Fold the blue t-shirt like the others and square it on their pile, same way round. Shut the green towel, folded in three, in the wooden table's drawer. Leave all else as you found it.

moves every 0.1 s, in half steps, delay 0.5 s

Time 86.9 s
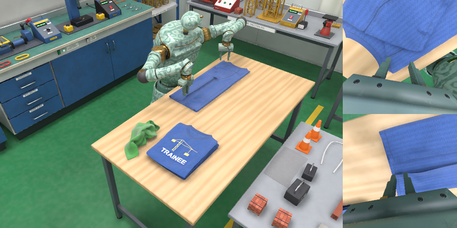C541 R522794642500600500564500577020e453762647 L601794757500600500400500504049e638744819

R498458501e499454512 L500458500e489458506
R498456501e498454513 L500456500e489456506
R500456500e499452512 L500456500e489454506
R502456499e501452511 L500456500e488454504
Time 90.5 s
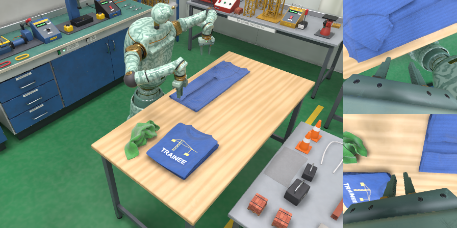C541 R511770603500600500543500590020e441735597 L560770733500600500402500479049e573719805

R510502510500500500504 L481500478500498500500
R519504519500498500500 L470500462500496500500
R528508526500498500504 L459500445500494500500
R533512532500496500500 L449504432500492500500
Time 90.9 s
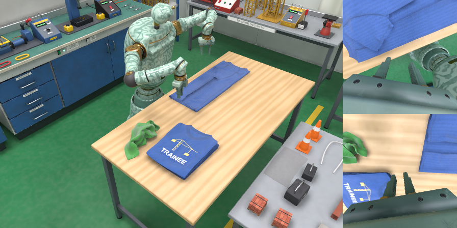C541 R511770602500600500543500590020e441735597 L560770733500600500402500479049e573719805

R537514535500496500504 L444506426500490500500
R537516535 L443510424498490501500
R534518534500496500504 L445512423498490501500
R532520533 L446514425498490501500
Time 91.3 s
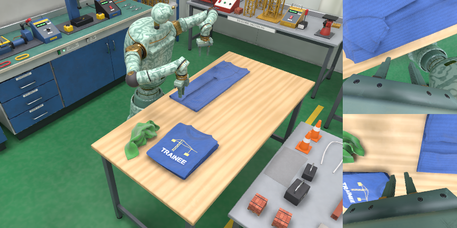C541 R515771606500600500542500591028e445735597 L554770725500600500403500476049e576716795

R531522531500496500503 L447516428498490501500
R529524528 L448520430498492501500
R528526526499496498504 L449522432498492501500
R527526524 L450524434498490501500e477512415
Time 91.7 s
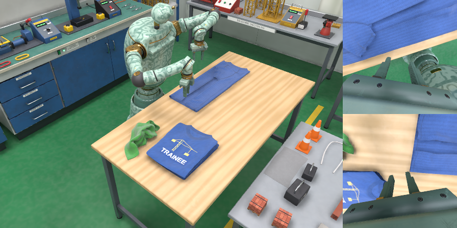C541 R524775614500600500539500592036e454737599 L541773707500600501405500469049e577711773

R523526522500496500504 L454524436498490501500e476518422
R520528521 L455526438498490501500
R519530519500496500504 L458528439497490499500
R517530518 L459530441498490501500
